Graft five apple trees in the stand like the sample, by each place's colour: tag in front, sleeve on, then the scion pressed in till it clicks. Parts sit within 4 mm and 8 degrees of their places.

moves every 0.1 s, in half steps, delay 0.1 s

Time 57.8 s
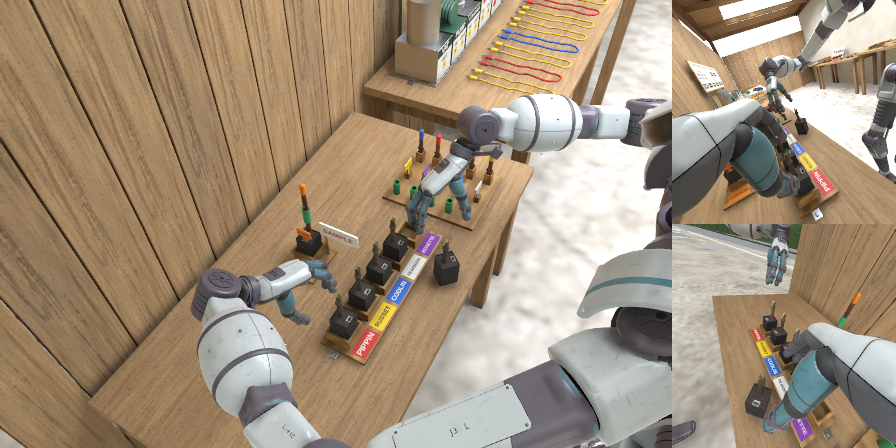C548 R550765489509594467404500472108t521494653i530622654m506622654e681730533 L473754421540591512444535425068t521486653i530398655m506398655e490700304

L524492420518434499500e593456329
L527492420520436500500e599436344
L525496433516446500500
L515502461510468500500
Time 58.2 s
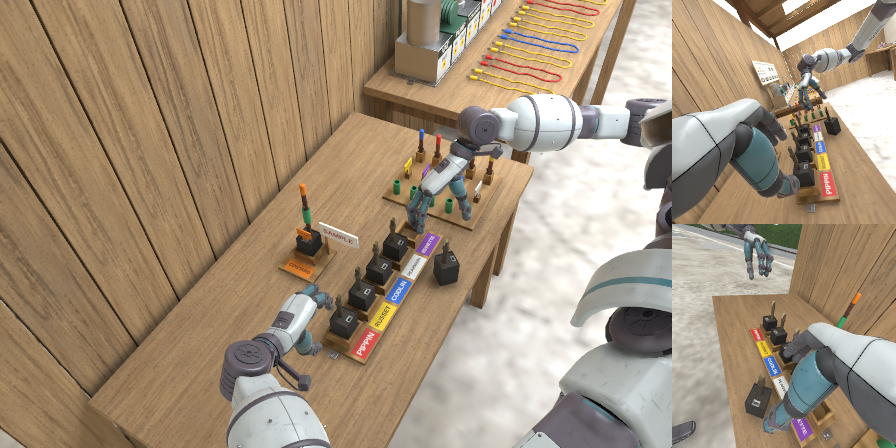C548 R550765489509594467404500472108t521494653i530622654m506622654e681730533 L477752405529587540483545413068t521486653i530398655m506398655e508692268

L507504485504486501500
L502506494503492500500
L502504494501492498500
L503500492503492500500
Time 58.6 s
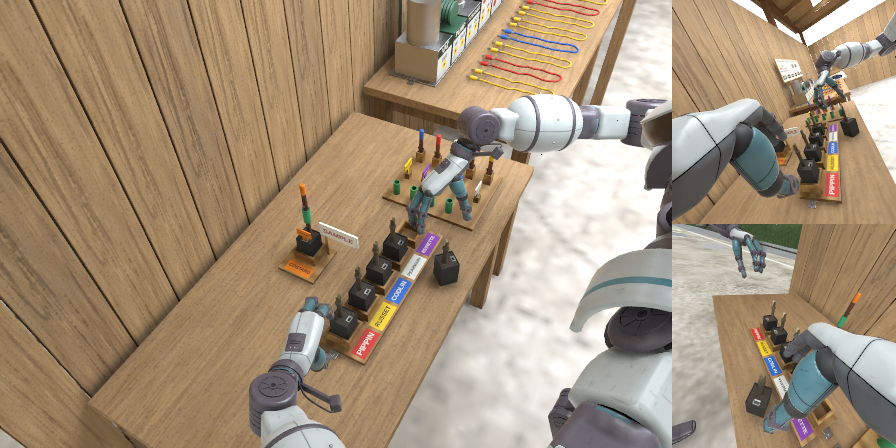C548 R550766489509594467404500472108t521494653i530622654m506622654e681730533 L478752400521585548498550413068t521486653i530398655m506398655e516686259

L505498491502492501500
L505500491502492501500
L503502492503492500500
L502502494503492500500
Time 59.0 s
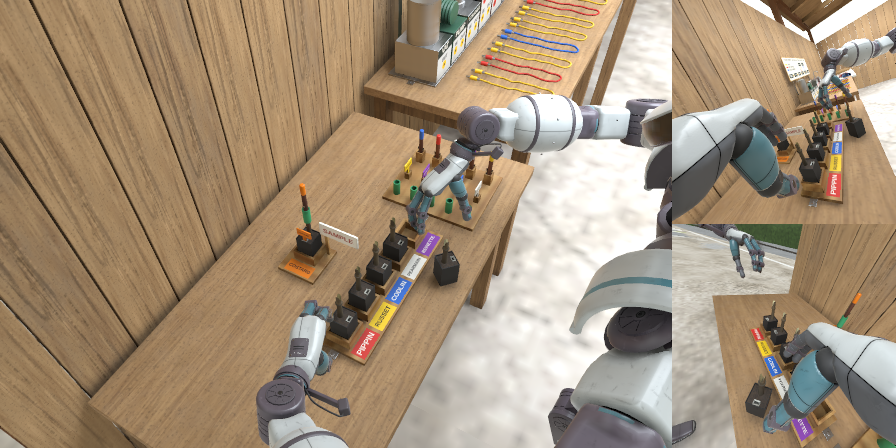C548 R551765489509594467404500472108t521494653i530622654m506622654e681730533 L479752398518585550503551414068t521486653i530398655m506398655e518684256

L502500494502492501500
L503500492502492501500
L503500492503492500500
L503500492503492500500
